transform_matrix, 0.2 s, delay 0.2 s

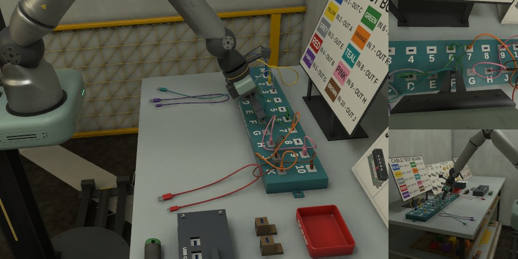R 650 -89 61, 44 -12 -89, 1 -99 14, 10. Camera 432 -1041 656, 3 83 -55, 100 -7 -5
matrix: 0.896 0.007 0.444 0.650 0.069 -0.990 -0.123 -0.089 0.439 0.141 -0.888 0.061; gripper: 0.010

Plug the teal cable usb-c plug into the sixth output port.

matrix: 0.840 0.001 0.543 0.647 0.054 -0.995 -0.081 -0.085 0.540 0.097 -0.836 0.057; gripper: 0.000
